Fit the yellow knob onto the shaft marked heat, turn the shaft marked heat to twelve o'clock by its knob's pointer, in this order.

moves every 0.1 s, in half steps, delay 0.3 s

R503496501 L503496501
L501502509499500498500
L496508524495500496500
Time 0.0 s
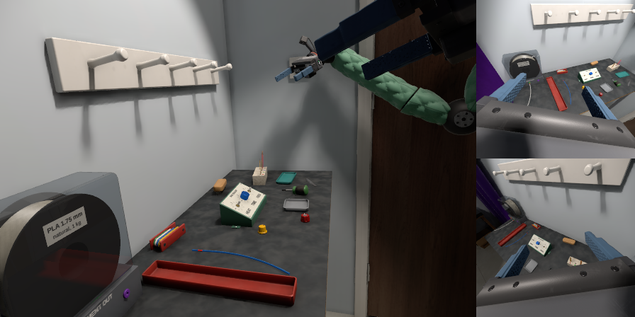C514 R539499529417542462457497590110e677539491 L526498338428536559568519571110e664550339

L492520548491500494500
L485530571487498491500
L483538586486498490500
R503498501 L481542594485498488500
L482546592485500488500
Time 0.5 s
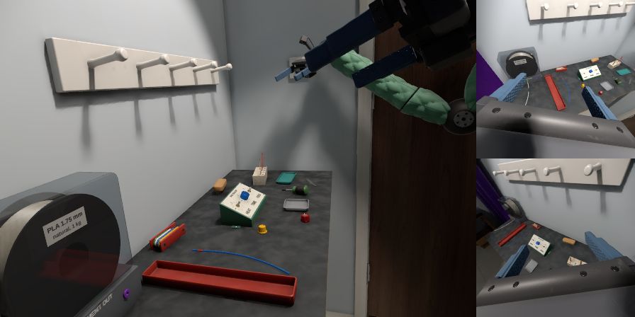C514 R539499529417542462457497590110e677539492 L524503347429542557568520571110e664550342

L483548589485500488492
L481552590485500488500
L480552588485498488482
L483554586485498488500e482492539
L483556586485500488490e480492536
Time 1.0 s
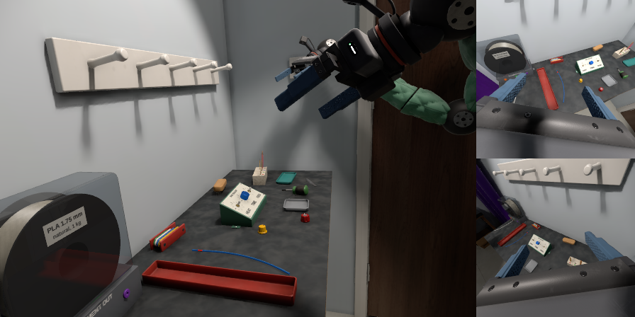C514 R539499529417542462457497590110e677539492 L519516371434557549570522568109e663549353

L482560584487500487500e477492538
L482560580487500487490e475490542
L482564580484500486500e473488540
L484566579485500488489e472486539
L481568576487500487500e471486537
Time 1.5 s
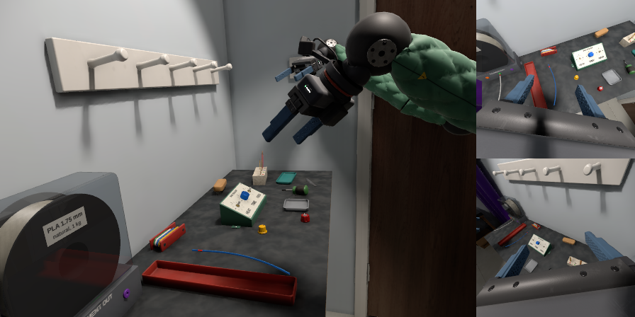C514 R539499529417542462457497590110e677539492 L514532394441570541572523566072e660548364

L482572573487500487490e467486526
L483574567487500487500e460488511
L483578563485500488495e459486514
L482584558485500488500e459484526
L485584555487500487500e460482530
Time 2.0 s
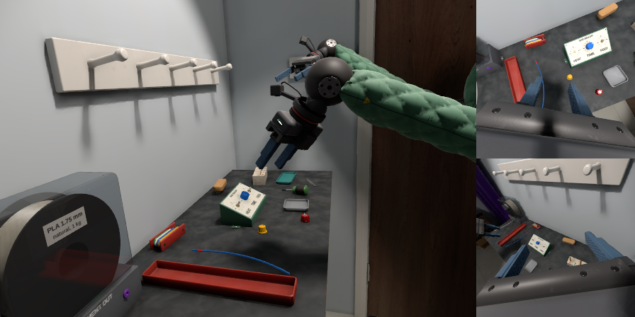C514 R539499529417542462457497590110e677539491 L509551414450581531575522563051e654545371

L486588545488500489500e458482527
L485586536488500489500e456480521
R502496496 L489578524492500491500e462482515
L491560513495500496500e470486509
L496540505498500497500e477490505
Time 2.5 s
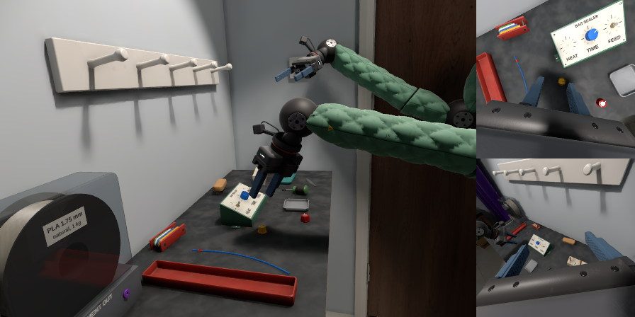C514 R539499529417542462457497590110e677539491 L504575428459589520577522560046e646541377

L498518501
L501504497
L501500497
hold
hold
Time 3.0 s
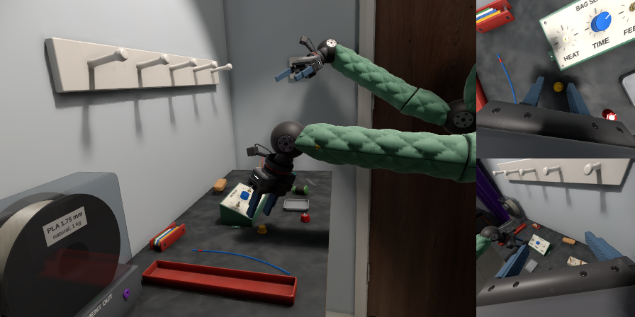C514 R539499529417542462457497590110e677539491 L503584430462591518578521559046e643540378

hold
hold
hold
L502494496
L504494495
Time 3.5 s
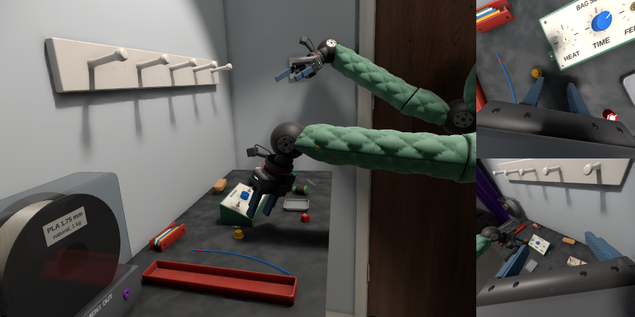C514 R539499529417542462457497590110e677539491 L502585430462591518578521559046e643540378

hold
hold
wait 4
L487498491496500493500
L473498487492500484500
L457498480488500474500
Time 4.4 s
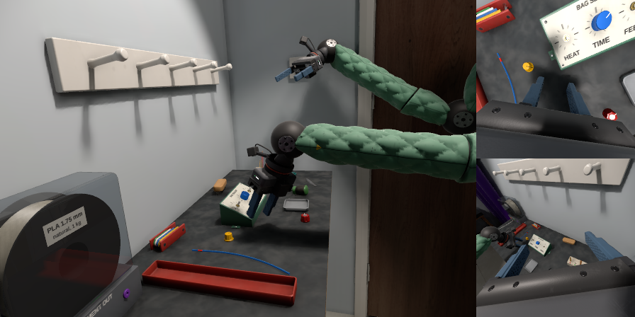C514 R539499529417542462457497590110e677539491 L503584430462591518578521559046e643540378

L450502477488500470500
L445500476487500468500
L447502476485500469500
L455500477488500474500
L464502480492500479500
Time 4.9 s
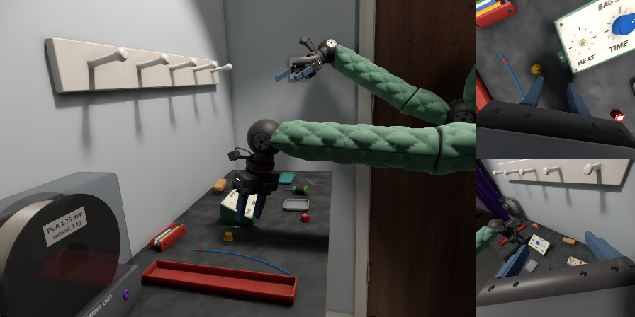C514 R539499529417542462457497590110e677539491 L493585426480598509581511558046e621529380

L484502489494500487500
L494500494496500493500
hold
hold
hold
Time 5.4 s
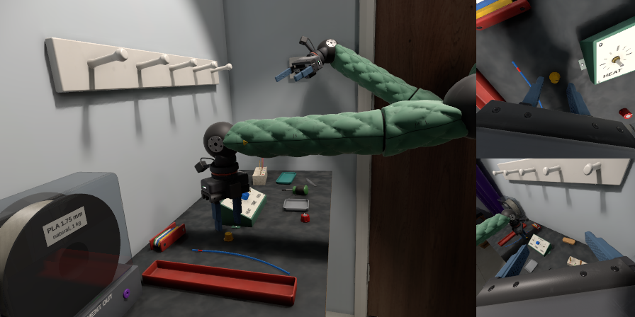C514 R539499529417542462457497590110e678540491 L483587422499600500582500557046e604516382

hold
hold
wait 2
L501516497500500500497
L501534497500500500492
L501532497
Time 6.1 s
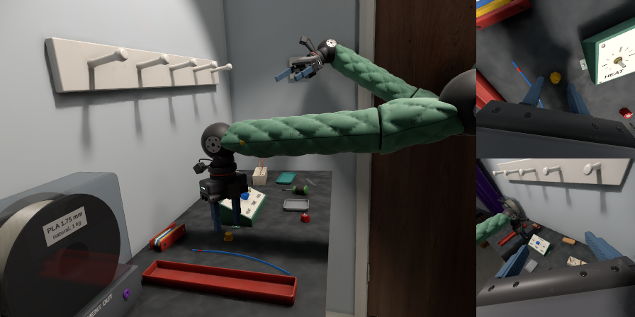C514 R539499529417542462457497590110e677539491 L483587422500600500582500557046e603516382

L501518497
L503506498
hold
L503496498
hold
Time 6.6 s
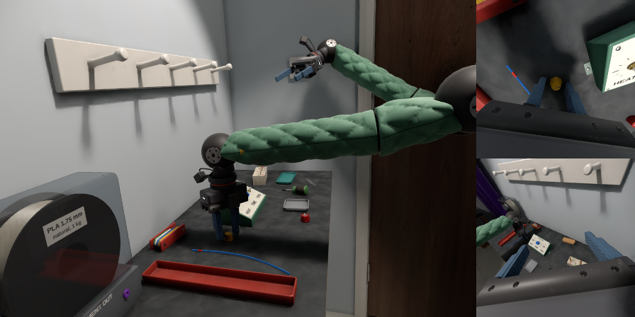C514 R539499529417542462457497590110e677540491 L483594422500600500582500557038e602514382

L501496497501500502462
hold
hold
hold
hold
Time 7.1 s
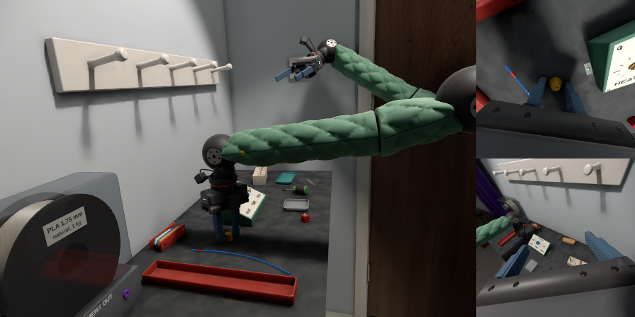C514 R539499529417542462457497590110e677540491 L483594422499600500582500557038e602515382

hold
hold
L503490498500502500500
L503480498500506500500
L504468502502522503500
L504458507503542508500
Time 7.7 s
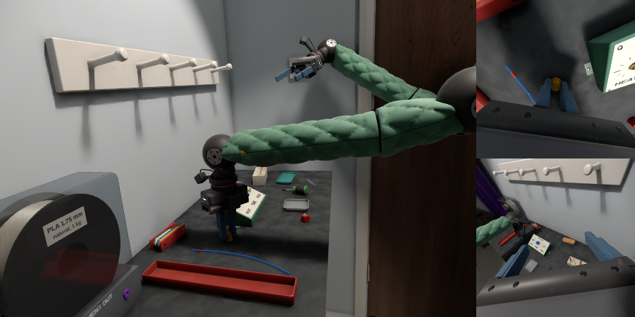C514 R539499529417542462457497590110e677540491 L483594422499600500582501557018e602515382

L507454512501562513500e507514477
L510454515501572516500
L513458520499578517500
L514462526497578518500
L517468532493578519500
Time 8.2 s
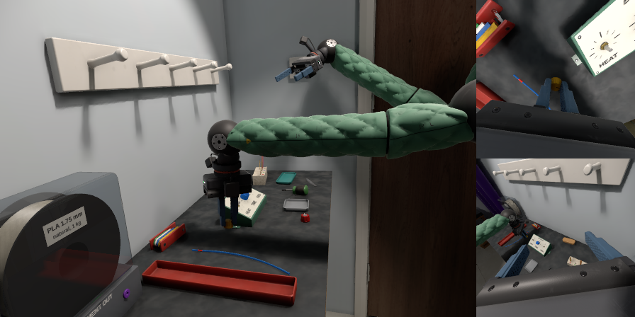C514 R539499529417542462457497590110e677540491 L484584425491600502598508518018e608521377

L518472536491578520500
L521476537489578521500e498506466
L521480537488578522500e494504461
L520486539486576523500
L519492542483576522500
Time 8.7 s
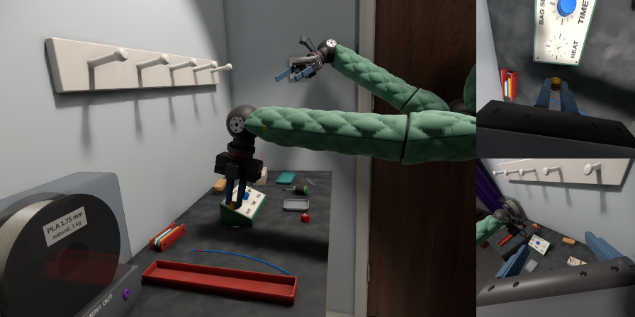C514 R539499529417542462457497590110e677540491 L488576434477597507583524449018e613527367

L517500541479574523500
L512506537481566522500
L504512526485550517500
L500514514490536514500
L498510504495518508500
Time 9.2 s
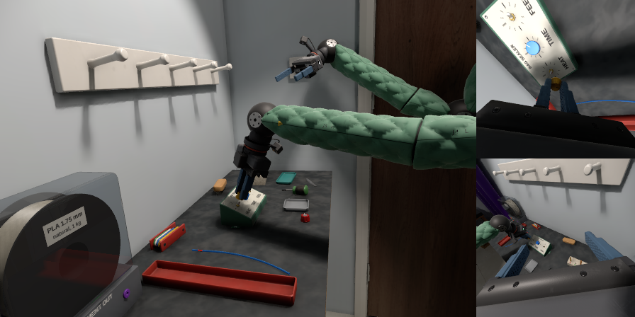C514 R539499529417542462457497590110e677539491 L493576445463592511528522407018e612528358

L500504500499508503500
L500498500500502500500
hold
hold
hold
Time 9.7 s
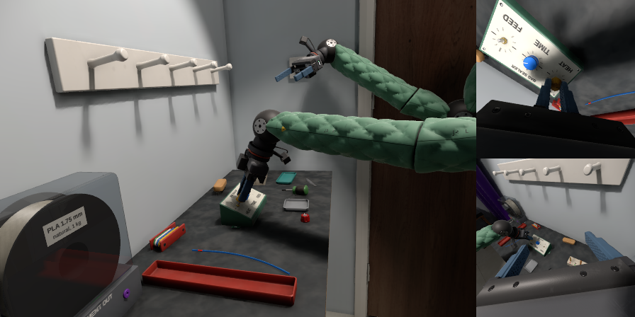C514 R539499529417542462457497590110e677539491 L492578447460591513510519402018e611528356

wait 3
L501502497500498500500
L499506498
L497506499502498499500
L497504499
L499502498
L501502497
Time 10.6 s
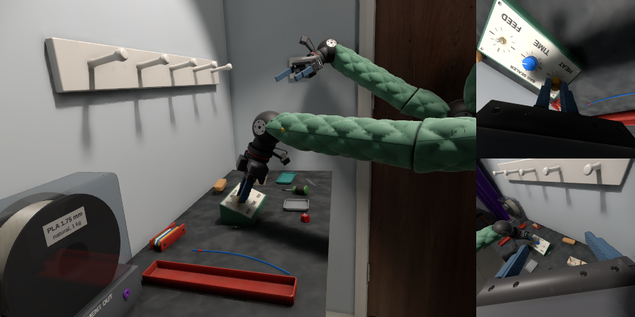C514 R539499529417542462457497590110e677539491 L492580447460591513511519402018e611527357

L499502498
L499502498
hold
hold
L496508498
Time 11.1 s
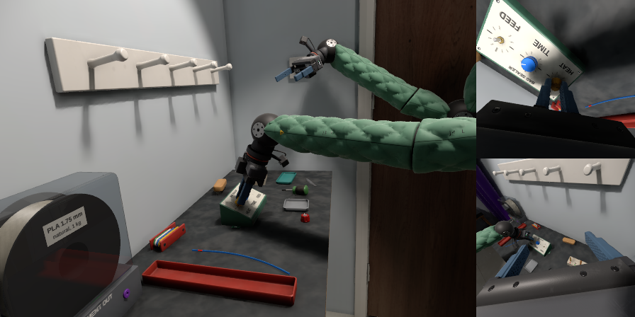C514 R539499529417542462457497590110e677539491 L491581447460591513511519403018e610527358

L493514500
L493516500
L493516500
L494514499
hold
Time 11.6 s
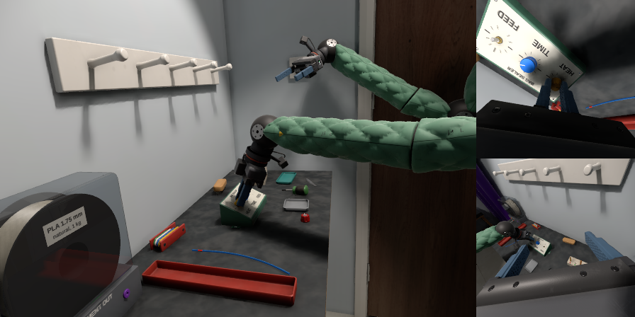C514 R540499529417542462457497590110e677539491 L491582447460591513511519403018e610527359

L499504498
L501500497
L502496496
L503492498e489492502
Le488490503
hold
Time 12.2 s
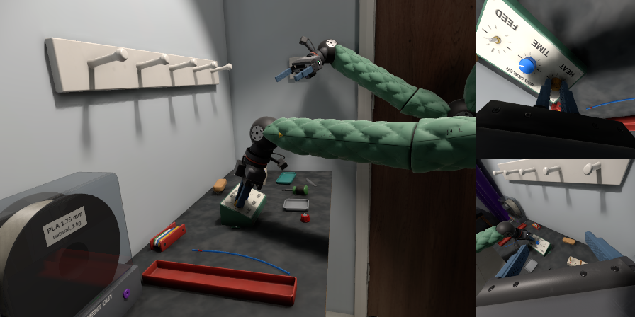C514 R539499529417542462457497590110e677539491 L490583447460591513511519403018e610527359

hold
hold
hold
L502494496
L501498497498502501500
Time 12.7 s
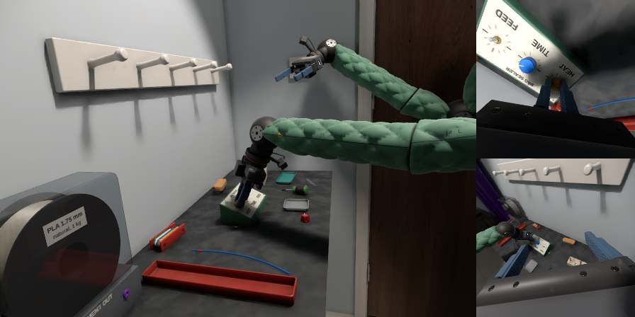C514 R539499529417542462457497590110e677540491 L490583447460591513511519403018e610527357

L501498497492518503500
L501498497484536505500
L501498497475558509500
L501498497467572511500
L501498497464580511500
L502498499463586512500
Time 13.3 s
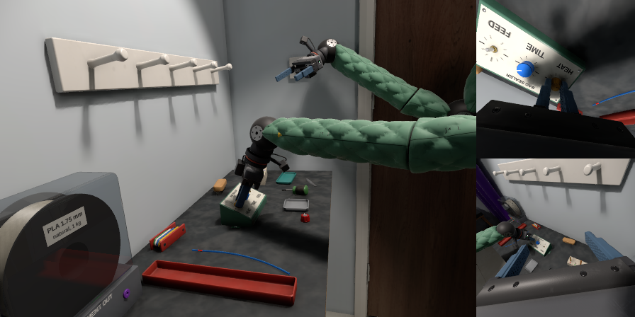C514 R539499529417542462457497590110e677540491 L490583447460591513486508401018e606525354

L502498499461588513500
L502498499461586513500
L502498499461584513500e452454488
L502498499463584512500
L502498499463586512500
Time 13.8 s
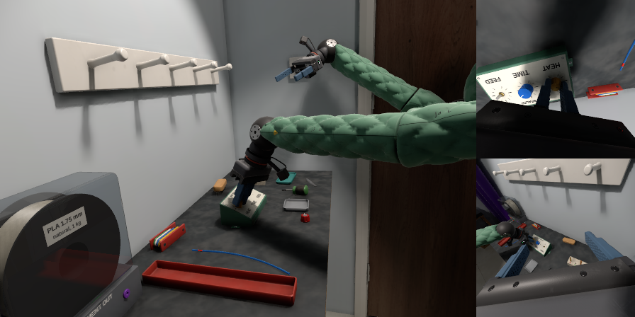C514 R539499529417542462457497590110e677540491 L490583447460591513424475440018e596517345

L502498499464582511500
L502498499469568510500
L503498501474558507500
L503498501483536506500
L503498501492518503500
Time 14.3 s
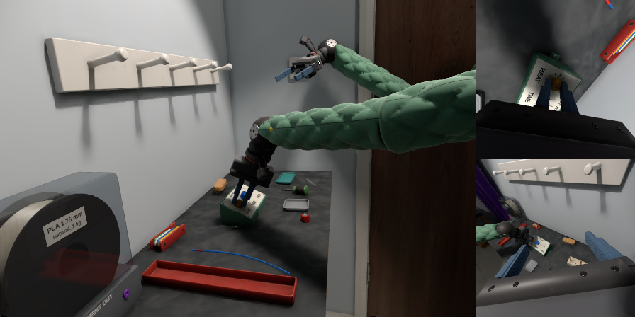C514 R539499529417542462457497590110e677539491 L490583447460591513411458516018e586506340

L502498499498506501500
L502498499500502500500
hold
hold
L503498501502498499524
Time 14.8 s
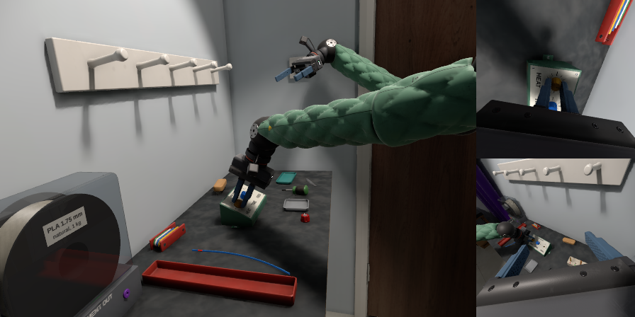C514 R539499529417542462457497590110e677539491 L490583447460591513417458536018e584504339

hold
hold
hold
L502494496
L508482495500500500500
L515466493501500502500
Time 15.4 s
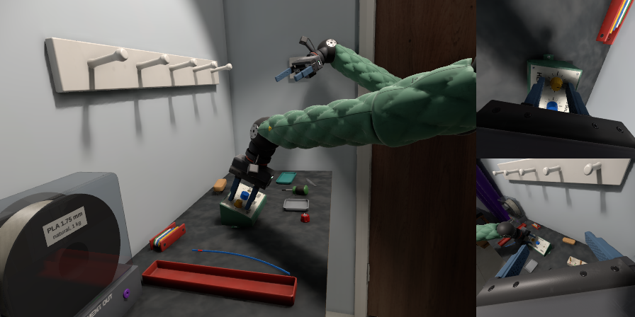C514 R539499529417542462457497590110e678539491 L490583448460591513416458535042e584504339

L520446494508502509500
L526432496514504519500
L525432494520506525500
L521436496522506527500
L515456498516504518500
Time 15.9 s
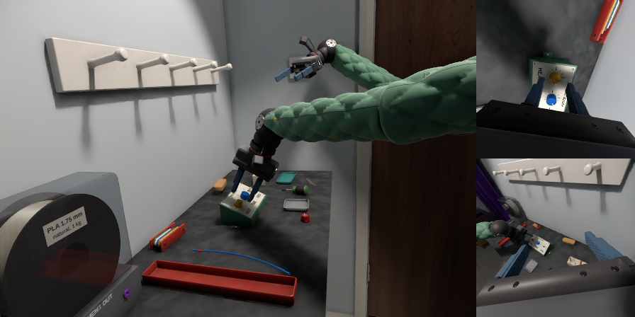C514 R539499529417542462457497590110e678539491 L494573446454587518420451534042e585504329

L508474502509502511500
L503490501
R501498502
L502498499501500502500
hold
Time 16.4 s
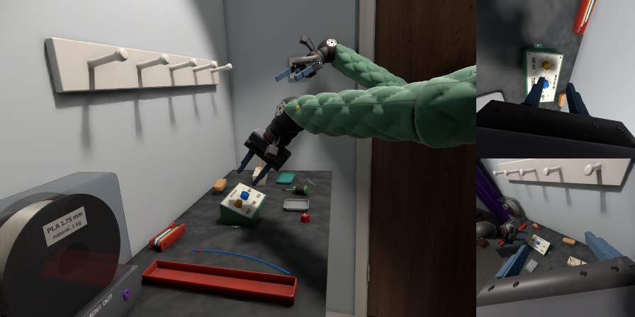C514 R539499529417542462457497590110e677539491 L497564446443577529429436529042e589506319

R503496498
hold
hold
hold
L502496503
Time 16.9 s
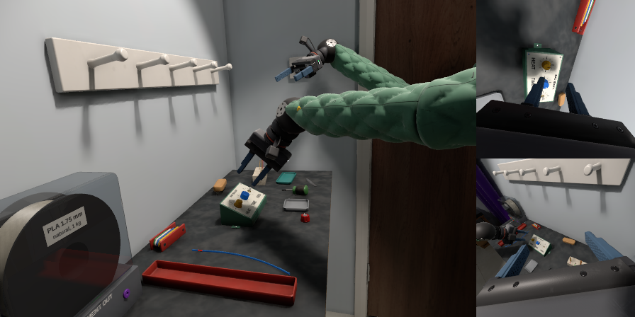C514 R539499529417542462457497590110e677539491 L497564446443577530429436529042e589507319

hold
hold
hold
hold
hold
hold
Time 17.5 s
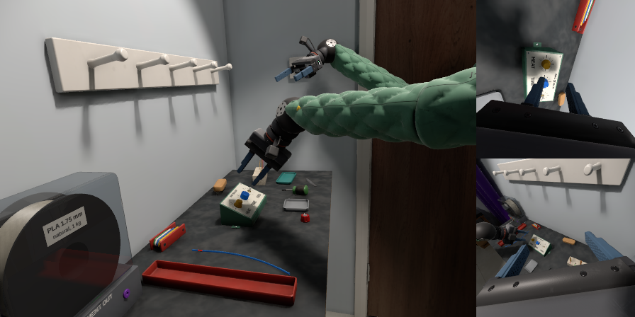C514 R539499529417542462457497590110e677539491 L497564447443577530429436529042e589507319

hold
hold
hold
hold
hold
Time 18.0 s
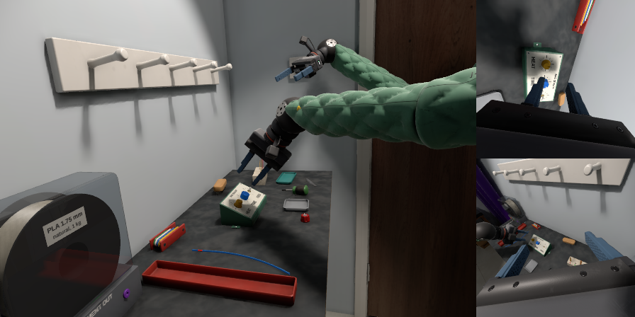C514 R539499529417542462457497590110e677539491 L497564446443577530429436529042e589507319

hold
hold
hold
hold
hold
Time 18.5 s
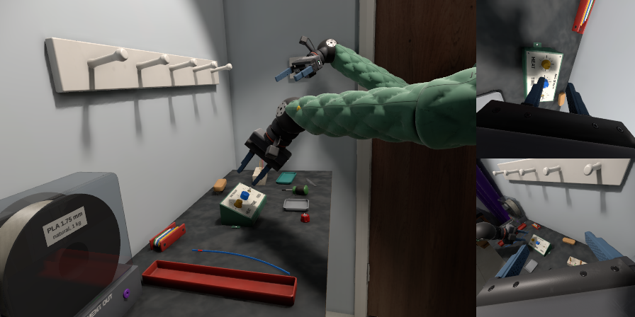C514 R539499529417542462457497590110e677539491 L497564447443577530429436529042e589507319

done
